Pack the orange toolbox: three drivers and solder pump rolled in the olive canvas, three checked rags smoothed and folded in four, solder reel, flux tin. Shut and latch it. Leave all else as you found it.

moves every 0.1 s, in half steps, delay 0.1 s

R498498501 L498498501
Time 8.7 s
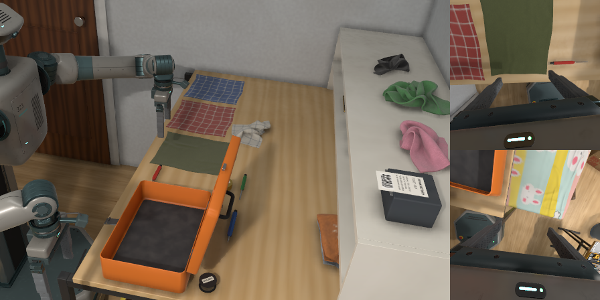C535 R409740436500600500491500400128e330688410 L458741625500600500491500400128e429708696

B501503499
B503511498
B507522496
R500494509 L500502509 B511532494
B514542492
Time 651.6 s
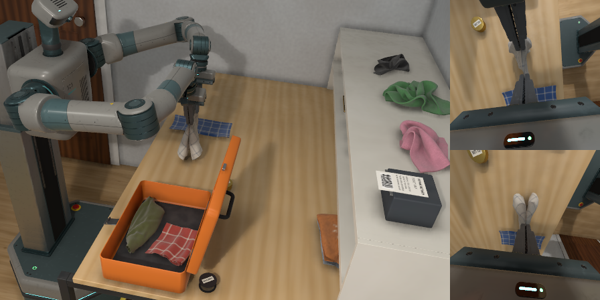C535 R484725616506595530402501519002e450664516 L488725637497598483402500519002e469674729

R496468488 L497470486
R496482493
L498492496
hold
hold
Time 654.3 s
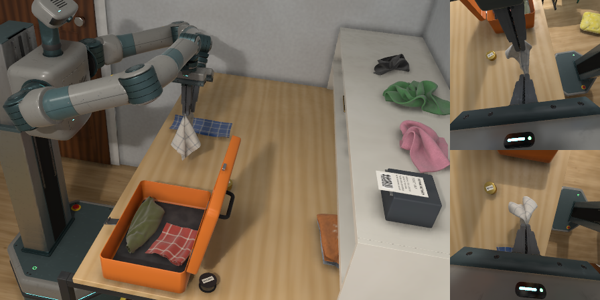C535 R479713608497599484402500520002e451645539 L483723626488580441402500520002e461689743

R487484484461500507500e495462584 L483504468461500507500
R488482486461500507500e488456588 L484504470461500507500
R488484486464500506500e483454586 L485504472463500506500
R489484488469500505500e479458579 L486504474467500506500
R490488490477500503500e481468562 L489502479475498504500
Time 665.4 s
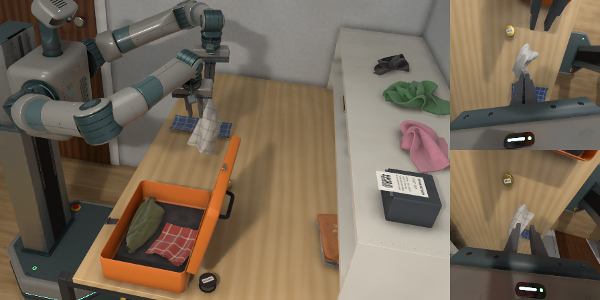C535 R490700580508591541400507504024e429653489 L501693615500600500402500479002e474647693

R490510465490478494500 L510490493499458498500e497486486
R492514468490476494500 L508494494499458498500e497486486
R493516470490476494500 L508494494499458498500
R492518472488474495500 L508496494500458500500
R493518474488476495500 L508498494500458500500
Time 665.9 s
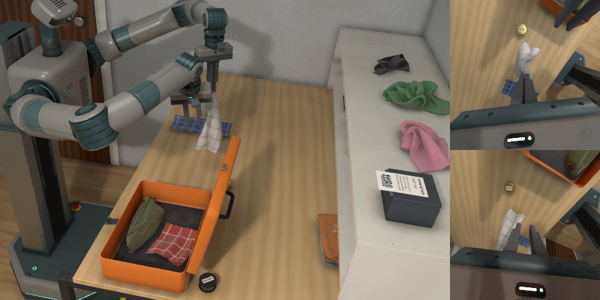C535 R488703573505593536401511488024e428655487 L503692614500600500412500452002e474644691

R493518474488476495500 L507498492500458500500
R492518472490476494500 L507496492500458500500
R492518472490474494500 L506496490500456500500
R492518472490474494500 L507496492500456500500
R492518472490474494500 L507496492500458500500e498490483
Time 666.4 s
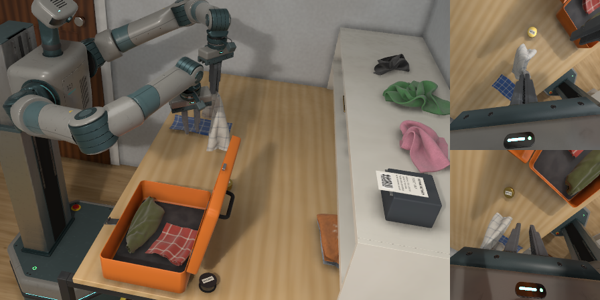C535 R487708566503596529407513466024e428657486 L506692611500600500434500424002e473642688

R492518472490476494500 L508496494499458498500e496488484
R492518472490476494500e497504495 L507496492499458498500e498490483
R492516472490476494500 L507498492499458498500e499494482
R493516474490476494500 L507496492500458500500
R493516474490476494500 L508496494500460500500
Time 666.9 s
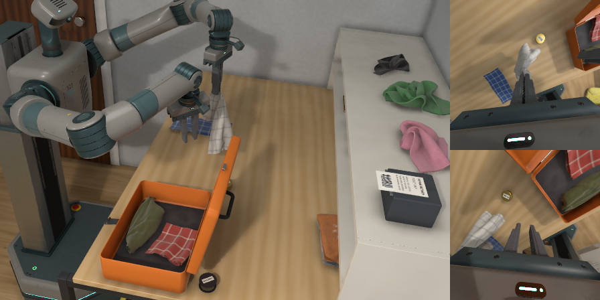C535 R486712561503597523414514450024e426658484 L508691609500600500458500409002e472640685

R492516477490478494500 L508496494500464500500
R493512483491484496500 L504496495500472500500
R496506488495490498500 L503496496500482500500
R497502495497494499500 L500498500499490498500
hold
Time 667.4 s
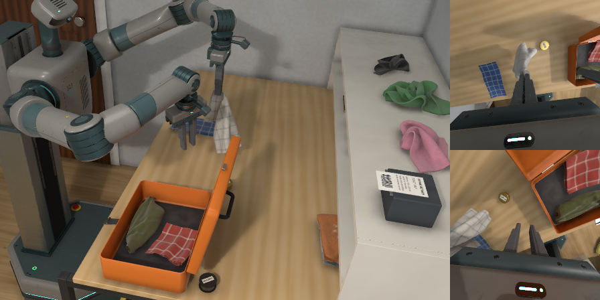C535 R485715556503598518422513438024e425660483 L509691608500600500480500402002e472639683

hold
L496498502
hold
hold
hold
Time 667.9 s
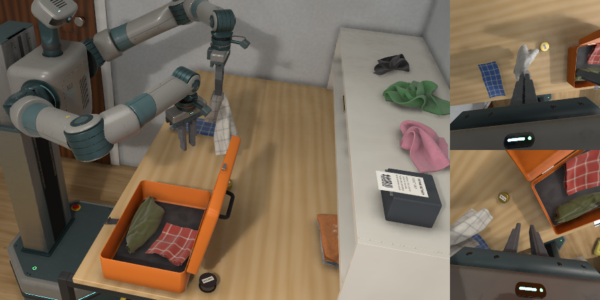C535 R485715556503598518423513438024e425660483 L509691608500600500481500402002e472639683

hold
hold
hold
hold
hold
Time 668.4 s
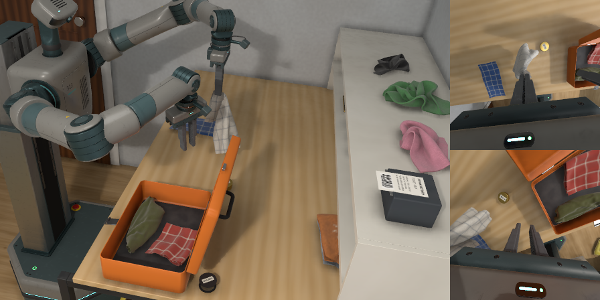C535 R485715556503598517423513438024e425660483 L509691608500600500481500402002e472639683

hold
hold
hold
hold
hold
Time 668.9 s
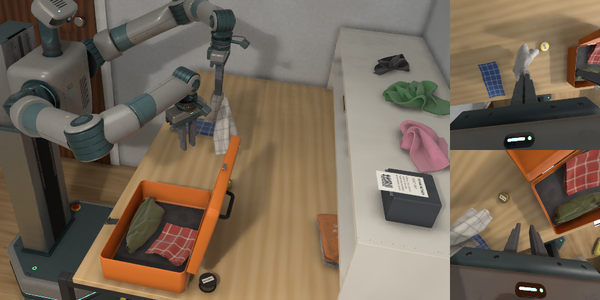C535 R485715556503598517423513438024e425660483 L509691608500600500481500402002e472639683

hold
hold
hold
hold
hold
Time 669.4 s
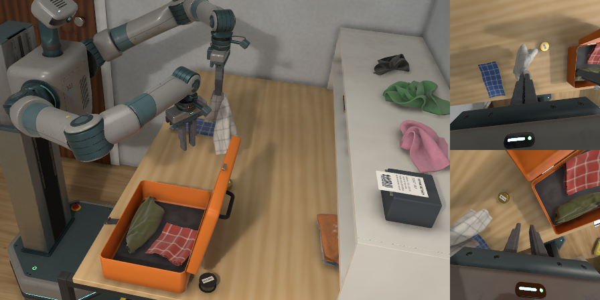C535 R485715556503598517423513438024e425660483 L509691608500600500481500402002e472639683

hold
hold
hold
hold
hold
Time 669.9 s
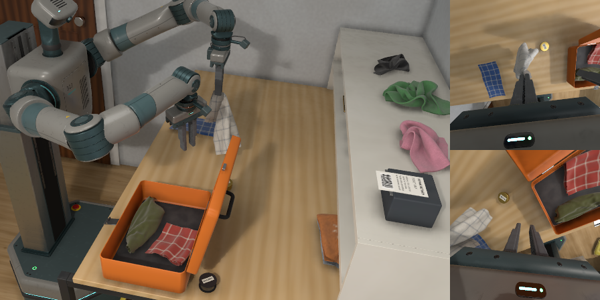C535 R485715556503598518423513438024e425660483 L509691608500600500481500402002e472639683

hold
hold
hold
hold
hold
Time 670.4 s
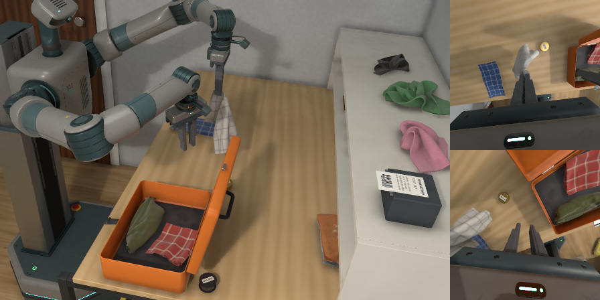C535 R485715556503598518423513438024e425660483 L509691608500600500481500402002e472639683

hold
hold
hold
hold
hold
hold
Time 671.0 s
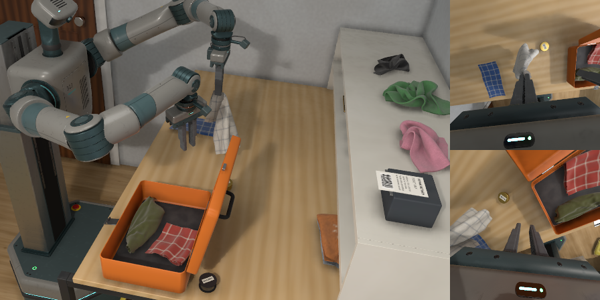C535 R485715556503598518423513438024e425660483 L509691608500600500481500402002e472639683

hold
hold
hold
hold
R498498501500500500536
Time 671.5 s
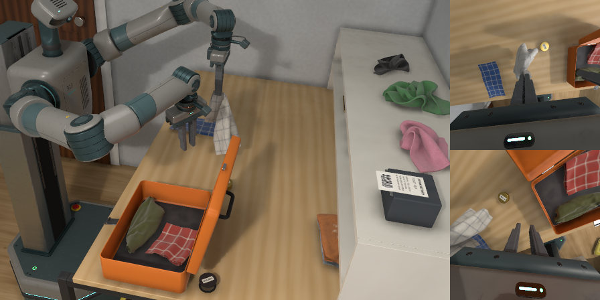C535 R485715556503598518423513438024e425660483 L509691608500600500481500402002e472639683

R498500501 L496504502
R498502501499498498500 L493510504
R497506504499494498500 L487524505
R497508504499490498500 L482534505
R498510505498488496500 L474544507501500502500
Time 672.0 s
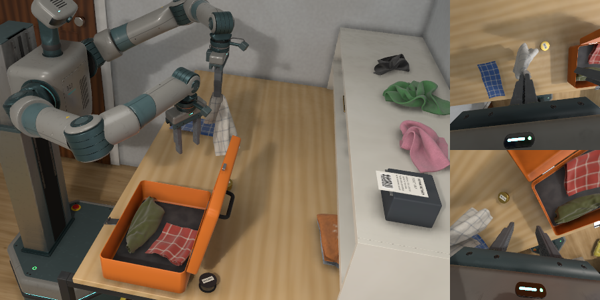C535 R485716556503598517425514436060e426660483 L508695608500600500481500402002e473641685

R500512504498486496500 L470550507e508520519
R501512506498486496500 L462552509e505518522
R502512508499486498500 L457554509e504518525
R502510508499488498500 L454552511e506520524
R505510509497488499500 L454552511e506522524
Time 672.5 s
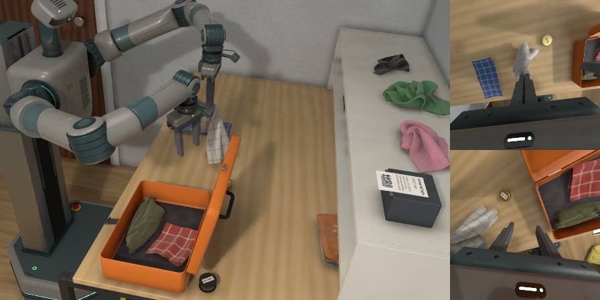C535 R486719557503599517432514428060e427662483 L500706610500600501480501402002e474644690

R505510509496488497500 L453552509e507522521
R505512509496488497500 L451554510e506522520
R505510509498488496500 L451552510
R503512510499488498500 L451552510
R502510508499488498500 L451552510
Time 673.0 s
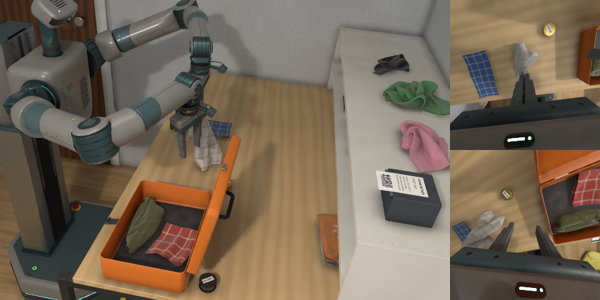C535 R487721559503599515439514422060e429663485 L490718612500600501481501402002e475648695

R504512507497488499500 L451552510
R504510507497486499500 L452552512
R505510509497488499500 L453552509
R505510509496488497500 L453552509
R506510508496488497500 L455552508e506520508
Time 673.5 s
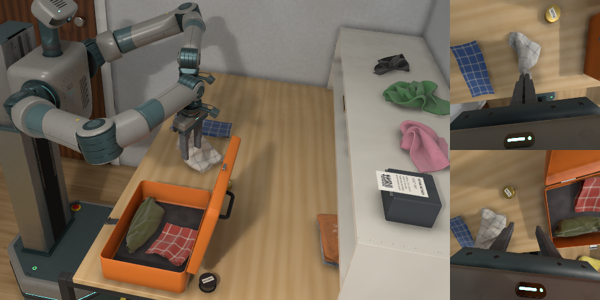C535 R488725561503599513448513416060e431665487 L479731614500600500480500402002e476652698

R506512508496486497500 L456552510e506518503
R506512508497486499500 L456550510
R509512509497486499500 L456550510
R509512509497488499500 L457548509
R509512509496488500500 L457548509
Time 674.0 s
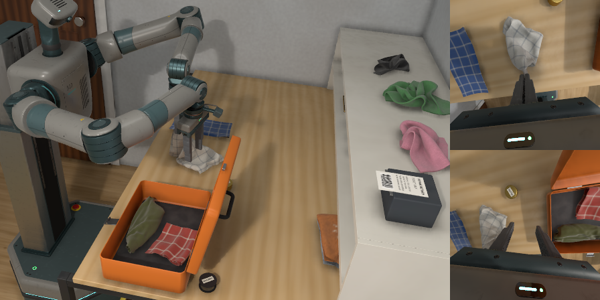C535 R491728562502599511456511411060e434666489 L470743616500600500480500402002e477656698

R508510507495488498500 L457550509
R508510507495486498500 L457550509
R508510507496486497500 L456550508
R507512510497486499500 L456550508
R508512507497488499500 L457550509
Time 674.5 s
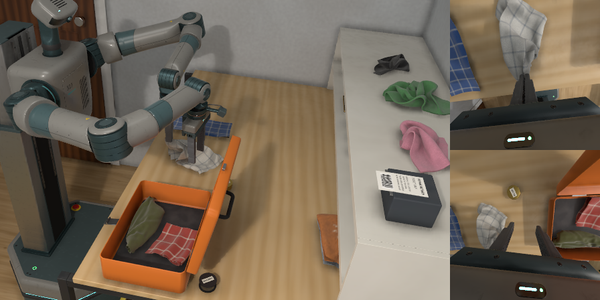C535 R493730564502600509466509406060e437667492 L461754617500600501481500402002e479662697

R508512507496486500500 L457548509
R506510506493486499500 L461544507e509526491
R504510507491484500500 L465538507e507522487
R501508506489484501500 L472532506
R500506504489486501500 L480520504
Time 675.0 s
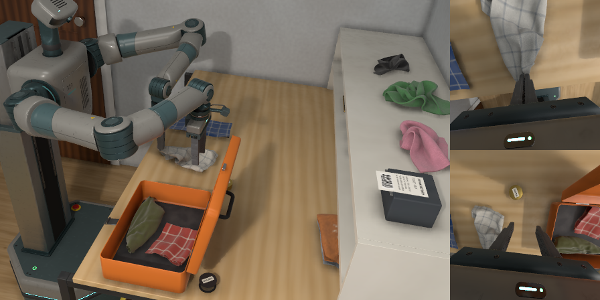C535 R494733565500600503477503403060e440668496 L454763619500600500481500402002e481668694

R500504504491490500500 L486514503
L492506502
hold
hold
hold
R500502509501502502486
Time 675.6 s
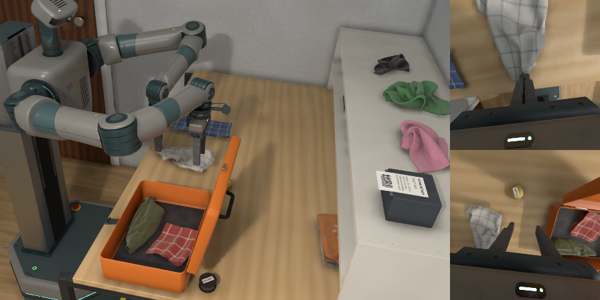C535 R494733565500600500480500402060e441667499 L452764619499600500480500402002e481669693

R502510521502504504500
R508524544503508505500e527512538
R512534564504512507500e536514554
R518544581503516510500e545524571
R519548590504518512500
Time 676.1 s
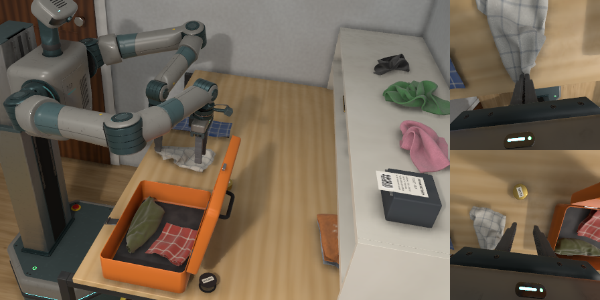C535 R497739575496600502473501404046e447670507 L452764619500600500481500402002e481669693

R519552594504518512500
R517552591506518511500
R514552581506518511500
R508554570505516509500
R503554557505514509500
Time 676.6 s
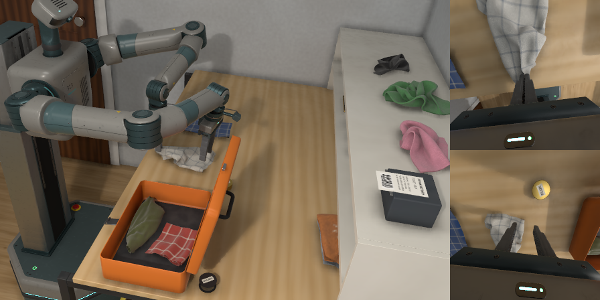C535 R501751594487599506460500408046e456678523 L452764619499600500480500402002e481669693

R500552550504512507500
R498550539504510507500
R496546531503508505500
R497540520502506504500
R496534514
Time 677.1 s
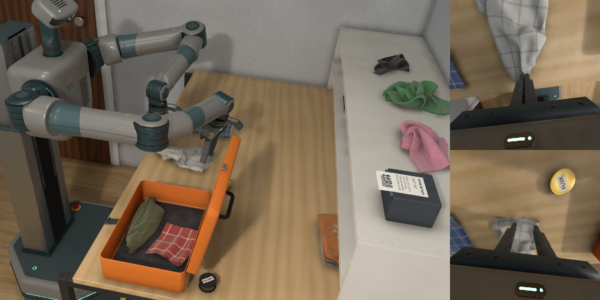C535 R501761602482598509454500411046e458687531 L452764619499600500480500402002e481669693

R497528506
R496522502
R497516499
R497510499
hold
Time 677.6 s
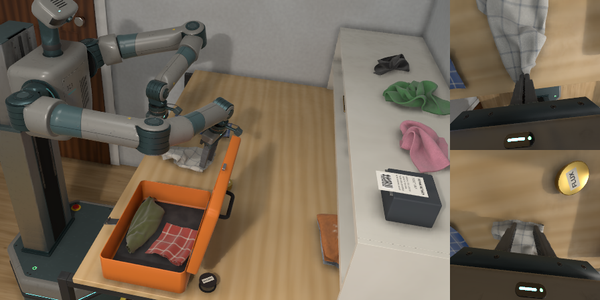C535 R501767603482598510453500412046e459690532 L452764619499600500480500402002e481669693

R497500499
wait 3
R499500498
hold
R501502497500502500500
R501502497
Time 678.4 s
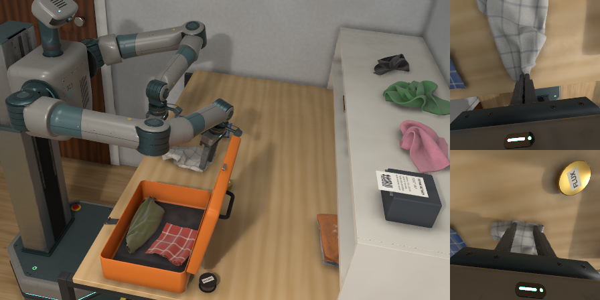C535 R501768603482598510453500412046e459690531 L452764619499600500480500402002e481669693

R501502497
R502502499
hold
hold
R497498499
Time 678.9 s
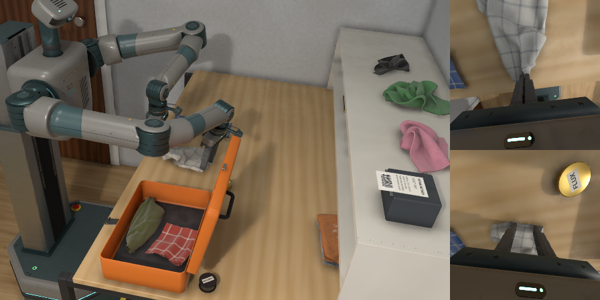C535 R501768603482598510453500412046e459691532 L452764619499600500480500402002e481669693

hold
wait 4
R497502499
R496504500
R496508500
hold
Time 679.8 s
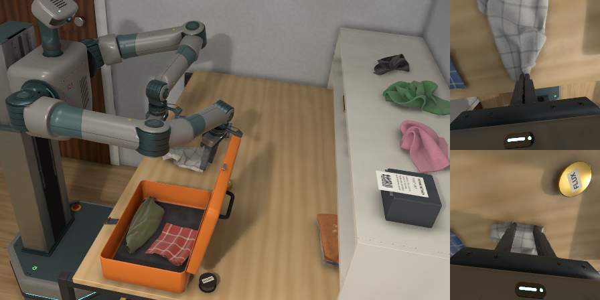C535 R501769603482598510453500412046e459691532 L452764619500600500480500402002e481669693

hold
R496506500500500500490
R496506500500500500490
R498504501500500500490
R498504501501500502490
R498504501501500502490
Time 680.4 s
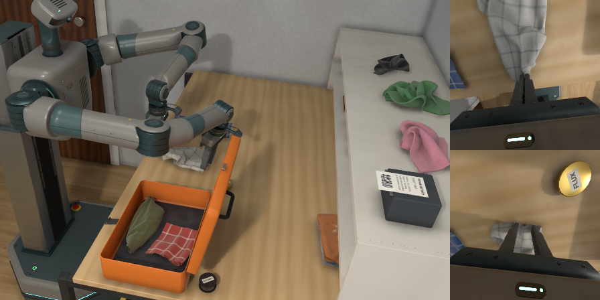C535 R501769603482598510453500412027e459691532 L452764619499600500480500402002e481669693

R497506499500500500490
R496506500500500500494
R496504500
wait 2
R497498499
hold
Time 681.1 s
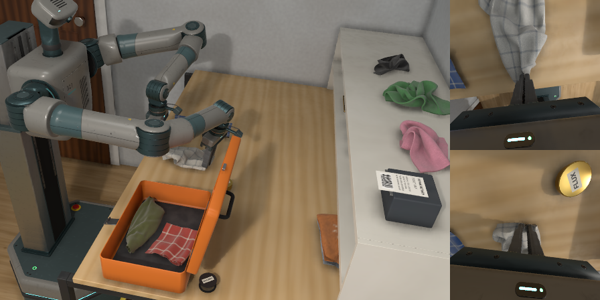C535 R501769603481598510452500412013e459691532 L452764619499600500480500402002e481669693

hold
hold
R497500499500500500494
R497500499500500500494
R497500499500500500495
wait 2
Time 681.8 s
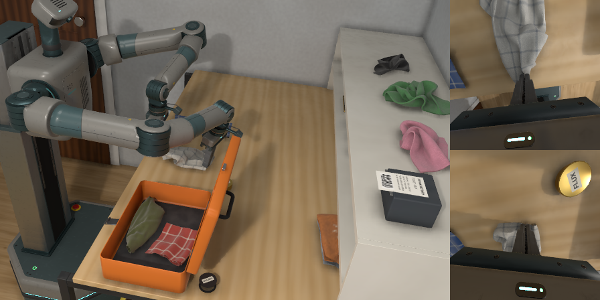C535 R501769603481598510452500412003e459691532 L452764619499600500480500402002e481669693

hold
R500494500 L498494501
R501488502500498500500 L498490501499500498500
R503476505500494500500 L499480503498500496500
R504464507500492500500 L500472504499498494500
R505454509502490499500 L502464504498498492500
R506448511502488499500 L502460504500500491500
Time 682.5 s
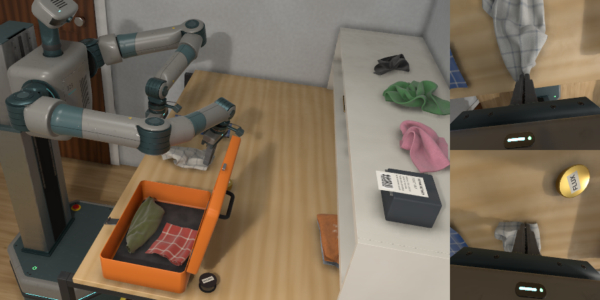C535 R502765603481598509455500410003e459688534 L453761620502600500481500402002e480666695

R508446511499488498500 L502458504498500492500
R509446513499488498500 L502456508500500491500
R509448518500488500500 L502456512498500492500
R510448522500486500500 L504456516498500492500
R511450528500486500500 L503456519498500492500
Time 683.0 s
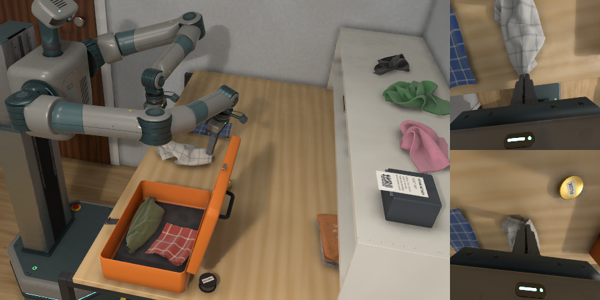C535 R504752607480598508465500406003e460682539 L454751622509600498481500402002e478659698

R512450530500486500500 L503456523499500494500
R511452533500486500500 L504456525501500493500
R513452532499486498500 L506456524501498493500
R512452535499488498500 L504456525501498493500e480468534
R512452535499488498500 L504456525499500494500e476470540
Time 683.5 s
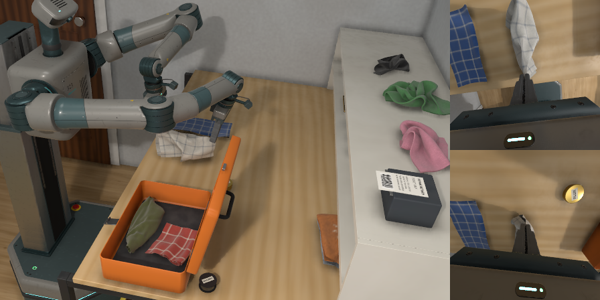C535 R507743614480598505474500403003e461677550 L455743627514599497481500402002e474652705

R512452535502490499500 L505456527499500494500
R513454536502490499500 L504456529
R513456536 L505458531
R512458539 L505458534
R511460537 L505462534
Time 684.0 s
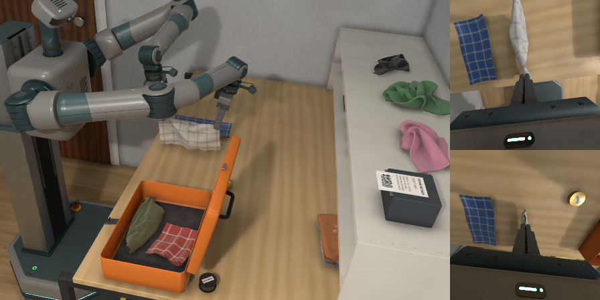C535 R511733623480598505480500402003e461672563 L457733634517599497481500402002e468647715

R507466535 L503466530
R505474527 L502474521
R502482517 L503480514
R501488506 L501488506
R498494501
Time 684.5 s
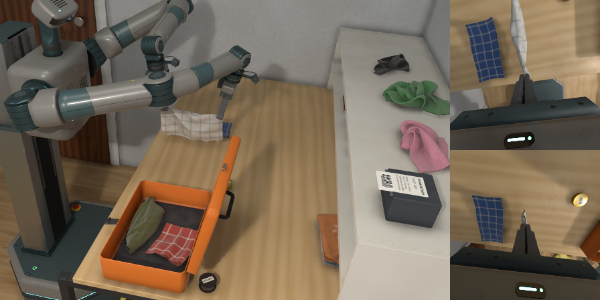C535 R513727628480598504480500402003e459670573 L458727639517599497481500402002e464645722

L497498499
hold
hold
hold
hold
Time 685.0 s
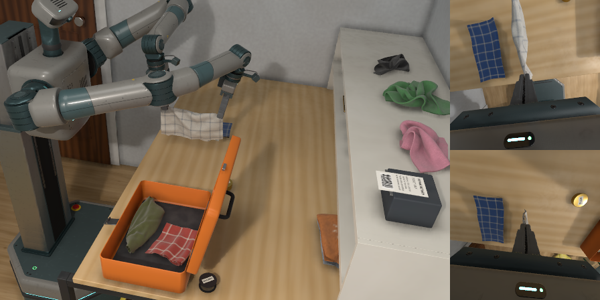C535 R513727629480598504480500402003e459670573 L458727639517599497481500402002e463645722

hold
hold
R495498496 L498498496
hold
hold
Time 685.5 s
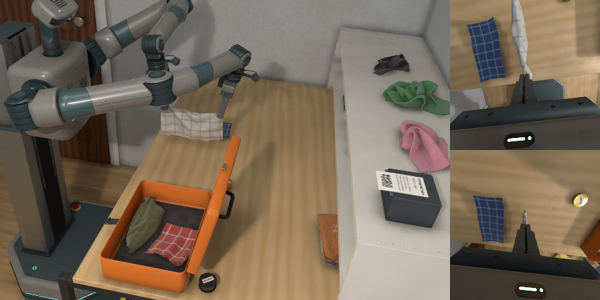C535 R513727628480598504480500402003e459670572 L458727639517599497481500402002e464645722

L496498497
hold
hold
hold
hold
